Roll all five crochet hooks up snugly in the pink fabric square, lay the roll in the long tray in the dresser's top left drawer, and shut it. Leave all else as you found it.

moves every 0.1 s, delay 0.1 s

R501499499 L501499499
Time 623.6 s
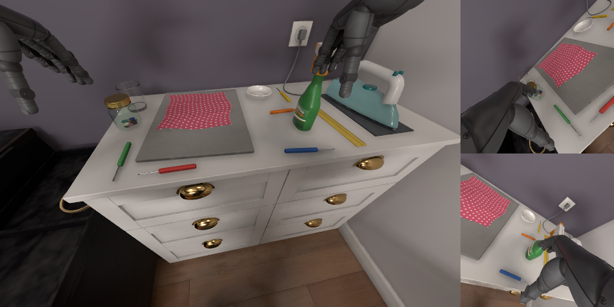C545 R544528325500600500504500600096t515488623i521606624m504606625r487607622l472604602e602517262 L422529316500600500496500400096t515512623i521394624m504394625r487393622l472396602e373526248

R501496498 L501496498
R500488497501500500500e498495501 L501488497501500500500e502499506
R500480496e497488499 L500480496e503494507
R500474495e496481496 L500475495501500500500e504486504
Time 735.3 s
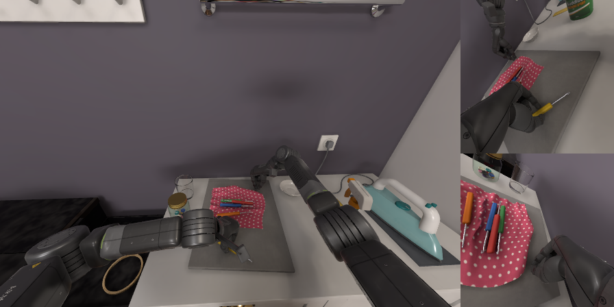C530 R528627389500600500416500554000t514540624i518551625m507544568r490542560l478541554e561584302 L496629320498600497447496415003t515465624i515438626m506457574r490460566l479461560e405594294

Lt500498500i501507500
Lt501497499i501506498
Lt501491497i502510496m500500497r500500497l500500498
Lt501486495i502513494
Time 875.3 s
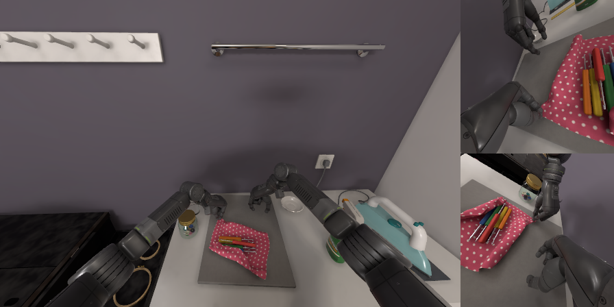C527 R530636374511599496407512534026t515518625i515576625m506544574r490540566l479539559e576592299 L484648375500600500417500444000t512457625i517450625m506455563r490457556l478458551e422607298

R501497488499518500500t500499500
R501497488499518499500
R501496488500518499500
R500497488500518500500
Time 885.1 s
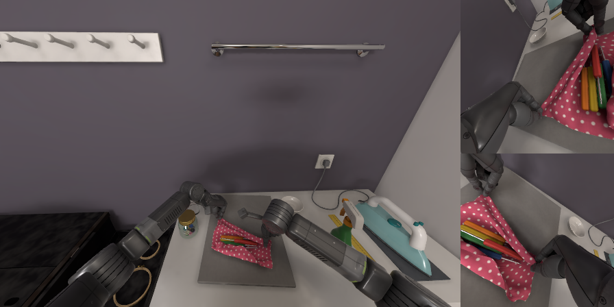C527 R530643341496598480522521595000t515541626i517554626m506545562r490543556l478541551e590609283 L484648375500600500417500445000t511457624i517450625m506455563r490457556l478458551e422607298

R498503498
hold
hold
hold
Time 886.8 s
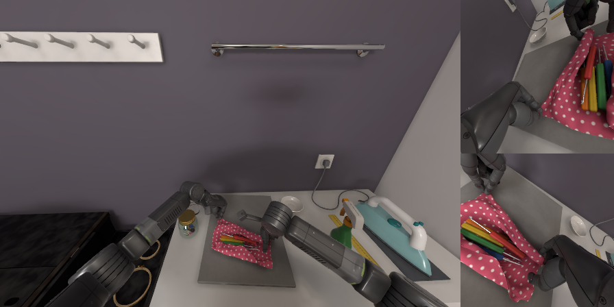C527 R529644341496598480522521595018t515524624i515570626m506543574r490541565l478539558e590610283 L484648375500600500417500444000t511457624i517450625m506455563r490457556l478458551e422607298

Ri500499500
Rl501500501
R500495499
R500487499
R500480500500499500500e502490507
R499478501500498500500
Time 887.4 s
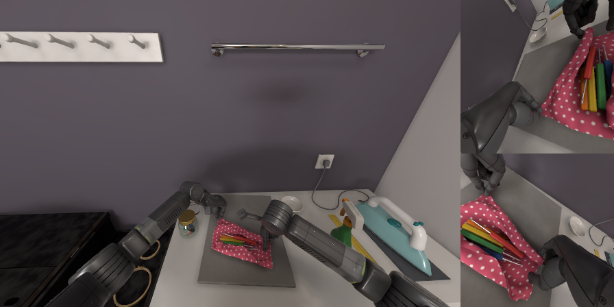C527 R529642341496598480522521595017t515524624i515570626m506543574r490541566l479539560e590609284 L484648375500600500417500444000t511457624i517450625m506455563r490457556l478458551e422607298

R500480504500495500500
R500485508501489501500
R501491512501485501500
R500495513502482500500
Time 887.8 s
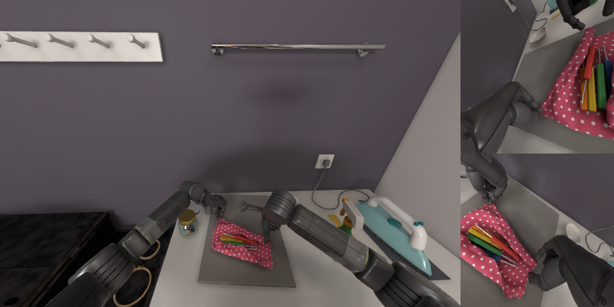C527 R530634343497598480514520597017t515524624i515570626m506543574r490541566l479539560e591604286 L484648375500600500417500444000t511457624i517450625m506455563r490457556l478458551e422607298

R500496514502481500500
R500497514502481501500
R500496514502481501500
R501496513502481500500
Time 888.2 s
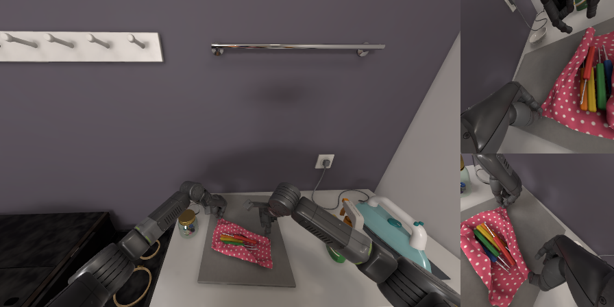C527 R530633349502598482487518597017t515524624i515570626m506543574r490541566l479539560e593601287 L484648375500600500417500444000t511457624i517450625m506455563r490457556l478458551e422607298

R501496513502481500500
R500496514502482501500
R500497514502481501500
R499498513502481501500
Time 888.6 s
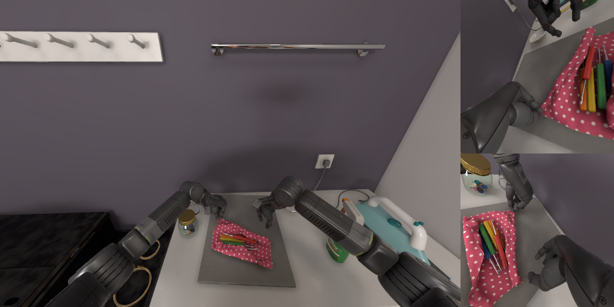C527 R530632356506599485460516590017t515524624i515570626m506543574r490541566l479539560e593599288 L484648375500600500417500444000t511457624i517450625m506455563r490457556l478458551e422607298

R499499513501481501500
R499501513501481500500
R499503513501481500500
R499504512500481500500
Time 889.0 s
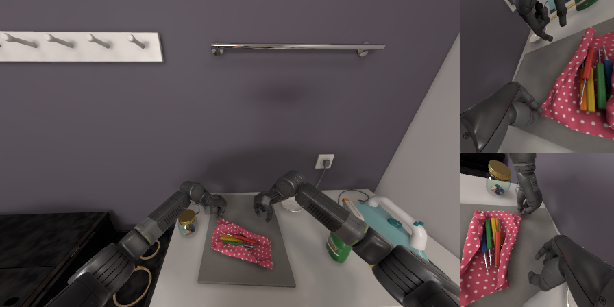C527 R530632362509599489436514575017t515524624i515570626m506543574r490541566l479539560e591597291 L484648375500600500417500444000t511457624i517450625m506455563r490457556l478458551e422607298

R499504512500481500500
R499504512501481500500
R499504512501481500500
R499504512500481500500
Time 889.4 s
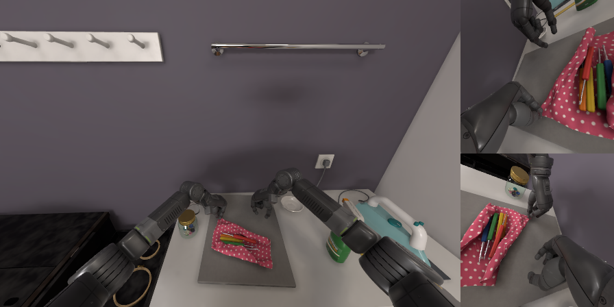C527 R530634368511599492417514554017t515524624i515570626m506543574r490541566l479539560e585595295 L484648375500600500417500444000t511457624i517450625m506455563r490457556l478458551e422607298

R499504512500481500500
R499503513501481500500
R499503511501483500500
R499502508501487499500
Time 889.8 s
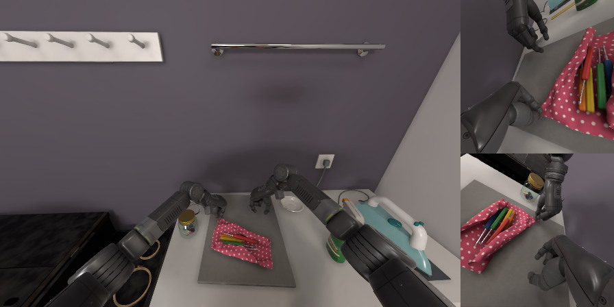C527 R530636373512599495406514532017t515524624i515570626m506543574r490541566l479539560e575591300 L484648375500600500417500444000t511457624i517450625m506455563r490457556l478458551e422607298

R499501505501491499500
hold
R500499499500499500500
hold
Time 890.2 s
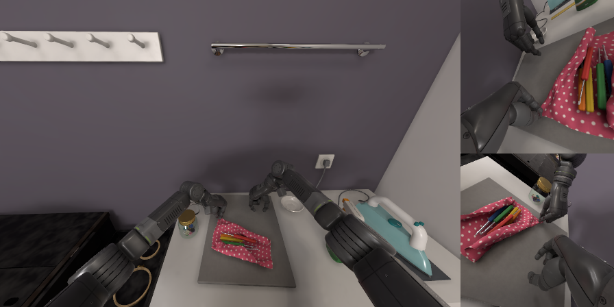C527 R529637376514599498402514515017t515524624i515570626m506543574r490541566l479539560e568587303 L484648375500600500417500445000t511457624i517450625m506455563r490457556l478458551e422607298

hold
R501498495500506500500t500497501i500503500
R501496491500512500500
R501495487500516500500t500497500e527511488
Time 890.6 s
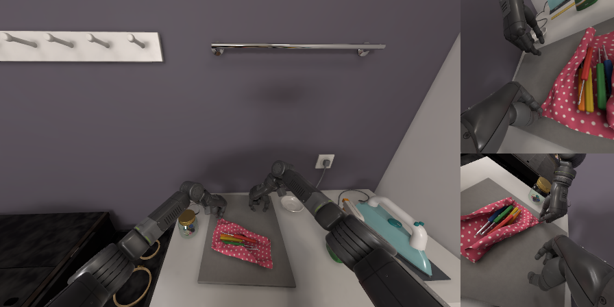C527 R530637376513599497403514518018t515524624i515570626m506543574r490541566l479539560e570588303 L484648375500600500417500445000t511457624i517450625m506455563r490457556l478458551e422607298

R501494485500517500500e528509487
R501495484500519500500
R500495484500519500500
R500494485500519500500
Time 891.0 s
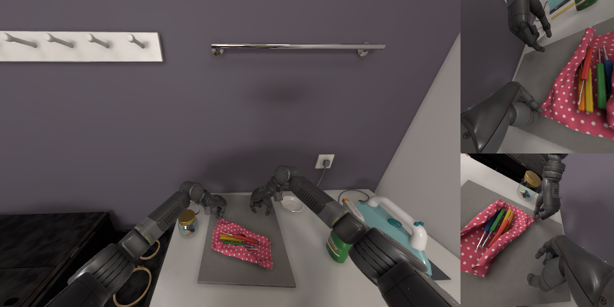C527 R530635370513599494411514542022t515521624i515573626m506543574r490541566l479539560e582593297 L484648375500600500417500444000t511457624i517450625m506455563r490457556l478458551e422607298

R501494485500519500500
R501494485500520501500
R501494485500520501500
R501495485500519500500
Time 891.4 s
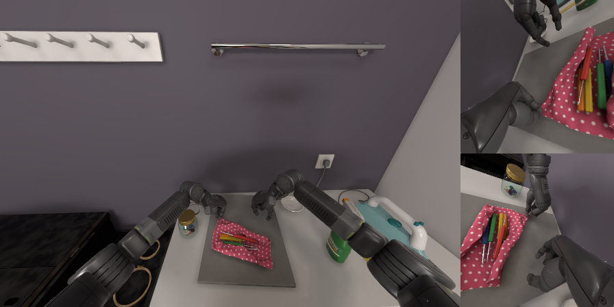C527 R530633364510599491426513566022t515521624i515573626m506543574r490541566l479539560e590595292 L484648375500600500417500444000t511457624i517450625m506455563r490457556l478458551e422607298

R500497485499519500500
R500499486499519500500
R499500487500519500500
R500500487500519500500
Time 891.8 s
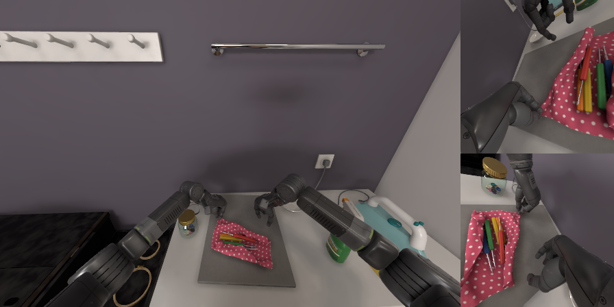C527 R531632358507599488448514584022t515521624i515573626m506543574r490541566l479539560e594598288 L484648375500600500417500444000t511457624i517450625m506455563r490457556l478458551e422607298

R500501487500520500500
R500501487499520500500
R499501487499519500500
R499501487500519500500
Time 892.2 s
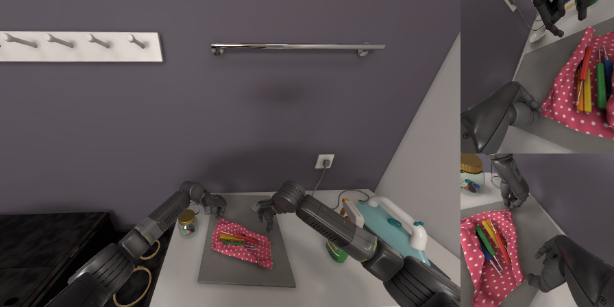C527 R531633353504599487471513595022t515521624i515573626m506543574r490541566l479539560e595600286 L484648375500600500417500444000t510457624i517450625m506455563r490457556l478458551e422607298

R500501487500519499500
R500501487500519499500
R500502487500518500500
R499503488500516500500e496504500
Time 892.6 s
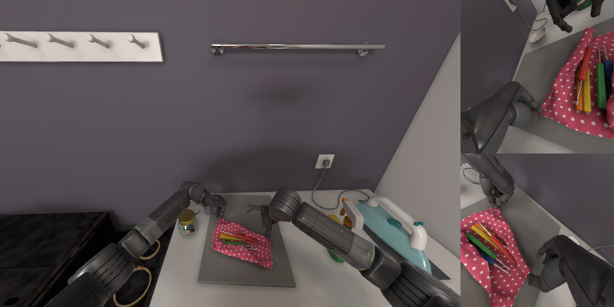C527 R531634347500599487503513599022t515521624i515573626m506543574r490541566l479539560e593603285 L484648375500600500417500444000t510457624i517450625m506455563r490457556l478458551e422607298

R499505491499513500500
R500510494499508500500
R500514497
R500515499
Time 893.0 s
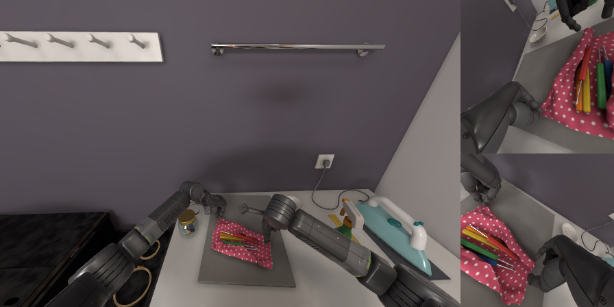C527 R530637343496599486522514597022t515521624i515573626m506543574r490541566l479539560e592606285 L484648375500600500417500444000t510457624i517450625m506455563r490457556l478458551e422607298

R500513499
R500508499
hold
hold
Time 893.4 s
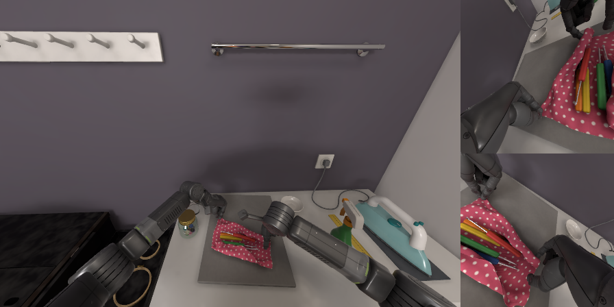C527 R531642343496599486522514596022t515521624i515573626m506543574r490541566l479539560e592608283 L484648375500600500417500444000t510457624i517450625m506455563r490457556l478458551e422607298

hold
R498498499501501500500t500505500i500494500
R496498499501501499500
Rt500505500i500494500
R498499500t500504500i500494500
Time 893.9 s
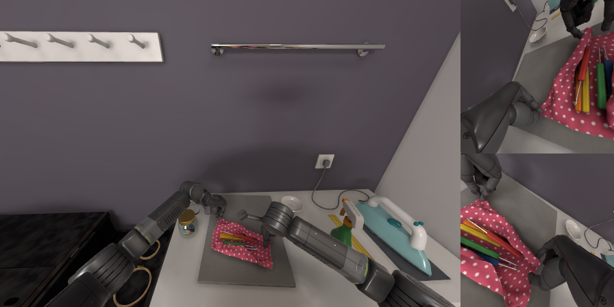C527 R530642343497599487523513596017t515524624i515568626m506543574r490541566l479539560e591608283 L484648375500600500417500444000t510457624i517450625m506455563r490457556l478458551e422607298

Rt499504500i500494500
Rt500504500i501493500
Rt500504500i501493500
Rt500504500i501493500
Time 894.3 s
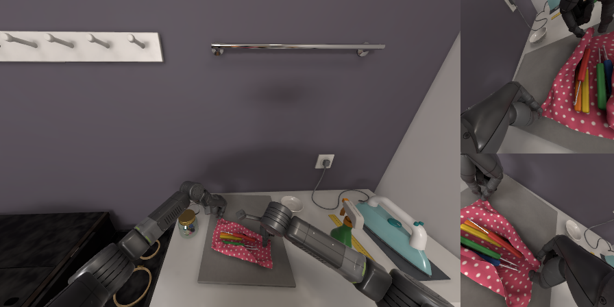C527 R529642343497599487523513596008t515529624i516561626m506543574r490541566l479539560e591608284 L484648375500600500417500444000t510456624i517450625m506455563r490457556l478458551e422607298

Rt500504500i501493500
Rt500504500i501493499
Rt500504500i501493498
Rt500505500i501494498
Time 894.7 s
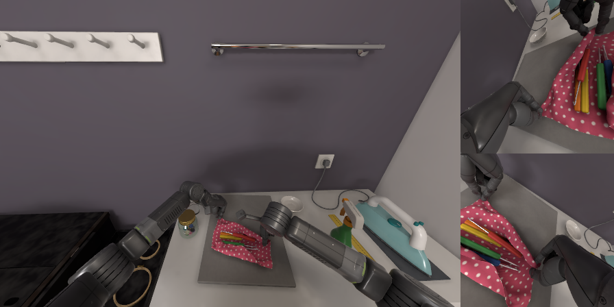C527 R529642343497599487523513596000t515534624i517553626m506543574r490541566l479539560e591608284 L484648375500600500417500444000t510456624i517450625m506455563r490457556l478458551e422607298

Rt500505500
R500498500t500506499i500497499
R500493502t500507499
R499488506t500505498i500498499
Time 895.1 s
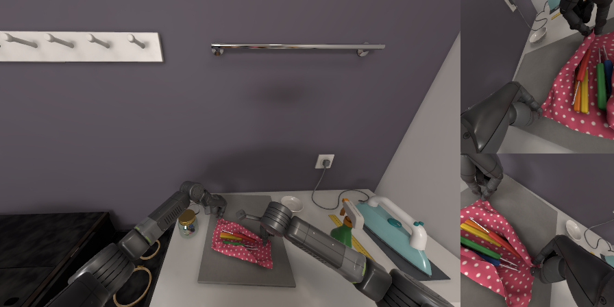C527 R530642343497599487523513596000t515536625i517551625m506543574r490541566l479539560e591608284 L484648375500600500417500444000t510456624i517450625m506455563r490457556l478458551e422607298

R498486508t501510497i501492497m500500498r500500498l500500498
R498486508t502515495i503486495m500500497r500500497
R499486509t502517494i503485494m500500497r500500497l501500497
R499487509i502485494m500500497r500500497
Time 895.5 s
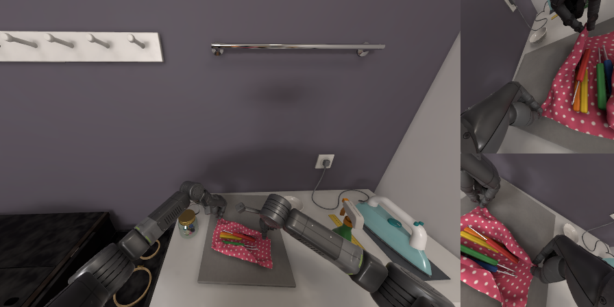C527 R529637347497599487523513596000t515538625i517552626m506543573r490541564l479539558e589606287 L484648375500600500417500444000t510456624i517450625m506455563r490457556l478458551e422607298

R498487510m500500497r500500497l501500497
R498489510m500500497r500500497
R498489510m500500497r500500497l500500498
R498489509m500500497r500500497l500500498
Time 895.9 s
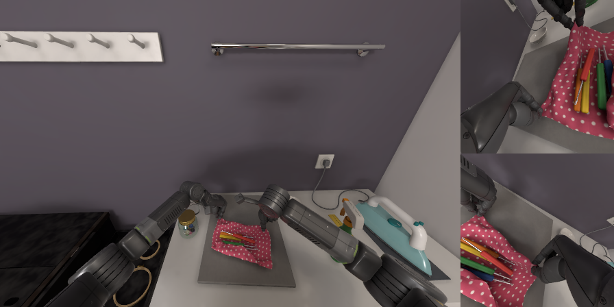C527 R528632351497599487523514596000t513539624i517552626m506543569r490540561l479539555e587603290 L484648375500600500417500444000t510456624i517450625m506455563r490457556l478458551e422607298

R498493505m500500497l500500498
Rm500500497r500501498l500501498
hold
Rm500501498l500501499
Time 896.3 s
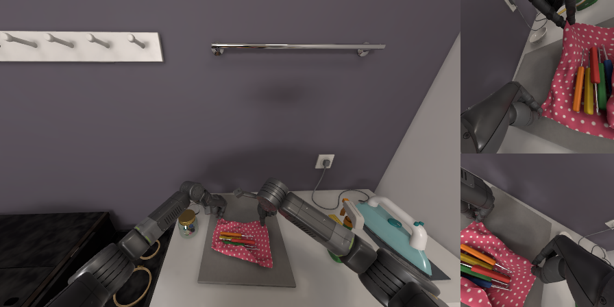C527 R528630354497599487523514596000t513539624i517552626m506544565r490540558l479540552e585601292 L484648375500600500417500444000t510456624i517450625m506455563r490457556l478458551e422607298

Rr499501499l500501499
R501499500m500501499
R502499505r500501499l500501499
R504499510r500502499
R504500512500499501500
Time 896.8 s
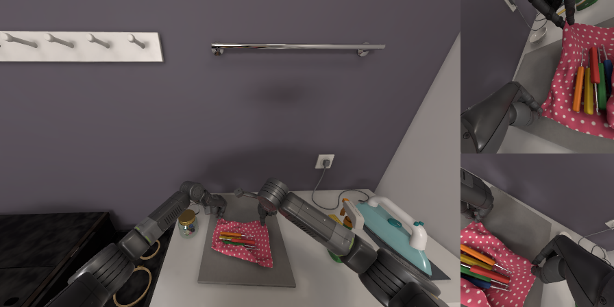C527 R528630355497599487523513596000t513539624i517552626m506545563r490542556l478541551e585601292 L484648375500600500417500444000t510456624i517450625m506455563r490457556l478458551e422607298

R504503511
R503507506500500500500
R502510501e501501498
R501512496e503502496
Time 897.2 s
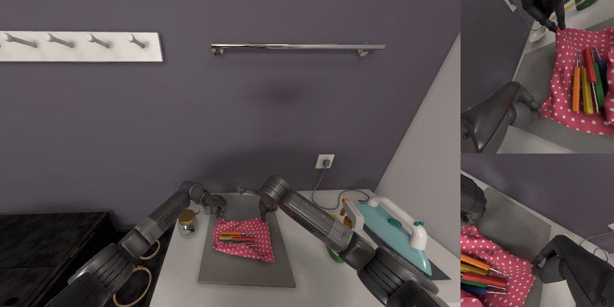C527 R530631359497599487522514596000t513539624i517552626m506545563r490543556l478542551e585601292 L484648375500600500417500444000t510456624i517450625m506455563r490457556l478458551e422607298

R500511492
R500510489
R500508489
R499507488
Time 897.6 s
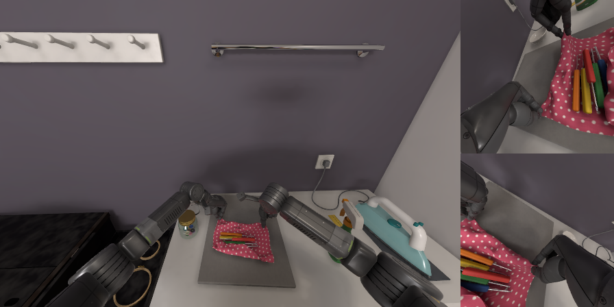C527 R530637357497599487522514596000t513539624i517552626m506545563r490543556l478542551e586603290 L484649375500600500417500444000t510456624i517450625m506455563r490457556l478458551e422607298

R499507488
R499507487
R499506487
R499506488
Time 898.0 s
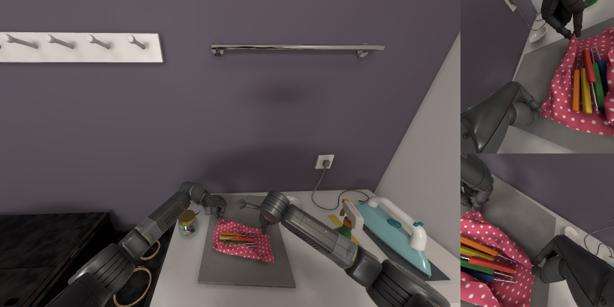C527 R530641352497599487523514596000t513539624i517552626m506545563r490543556l478542551e588606287 L484649375500600500417500444000t510456624i517450625m506455563r490457556l478458551e422607298

R499506489
R499503493
R499500497
hold
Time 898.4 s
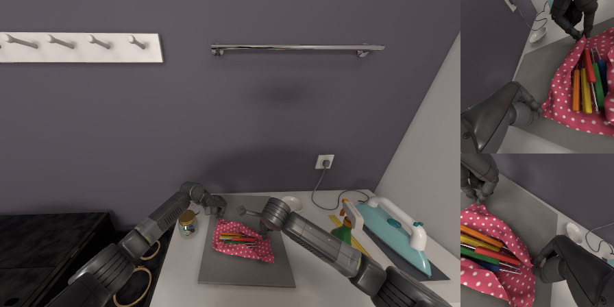C527 R530643348497599487523514596000t513539624i517552626m506545563r490543556l478542551e589608285 L484649375500600500417500444000t510456624i517450625m506455563r490457556l478458551e422607298

hold
hold
R501497505
R502495511
R503494514
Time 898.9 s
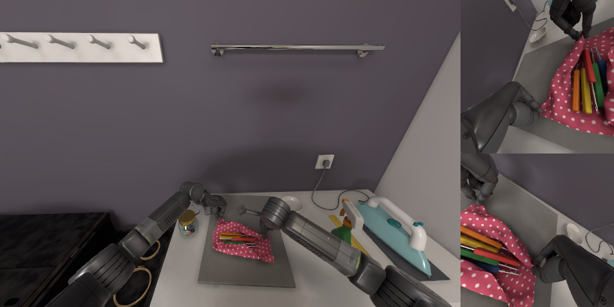C527 R530643350497599487523514596000t513539624i517552626m506545563r490543556l478542551e589607286 L484649375500600500417500444000t510456624i517450625m506455563r490457556l478458551e422607298

R503494515
R503496514500500500500
R503498514
R504501514
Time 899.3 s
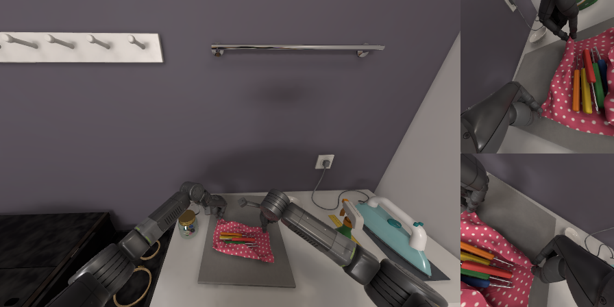C527 R531641356497599486522514596000t513539624i517552626m506545563r490543556l478542551e587605288 L484649375500600500417500444000t510456624i517450625m506455563r490457556l478458551e422607298

R503503514
R502505513
R503506512
R503506511
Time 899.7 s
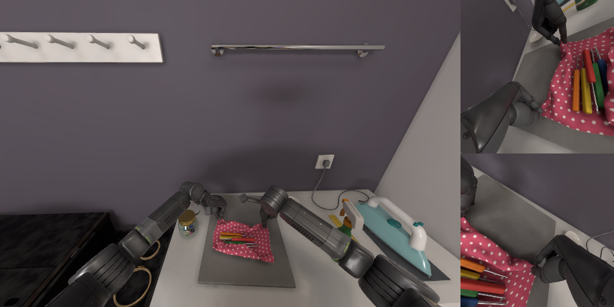C527 R533643362497599486522514596000t513539624i517552626m506545563r490543556l478542551e585605290 L484649375500600500417500444000t509456624i517450625m506455563r490457556l478458551e422607298

R503505510
R502503506
R500500502
hold
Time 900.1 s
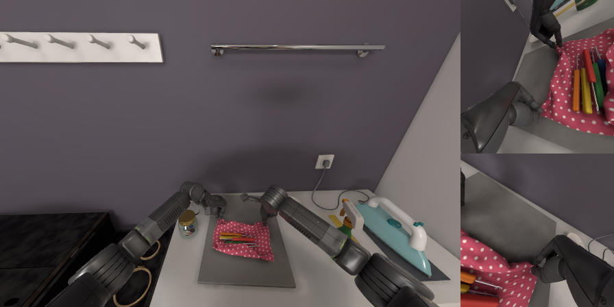C527 R534646366497599486522514596000t513539624i517552626m506545563r490543556l478542551e583604290 L484649375500600500417500444000t509456624i517450625m506455563r490457556l478458551e422607298

hold
L499494499
L499488499
L499484501
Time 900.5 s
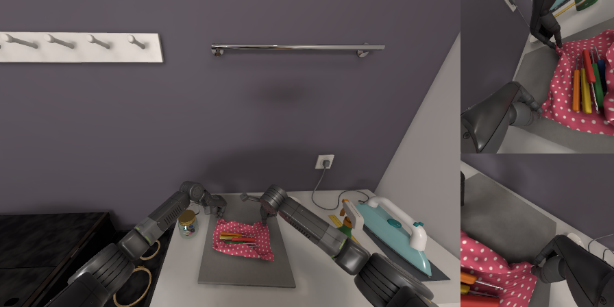C527 R534645366497599486522514596000t513539624i517552626m506545563r490543556l478542551e583604291 L484647375500600500417500444000t509456624i517450625m506455563r490457556l478458551e422607298

R500498498 L499483502
R500492494 L497482504
R499486490 L496480506
R498483488e507494501 L496482507t506498500i500502500m500500502r500501502l501501502
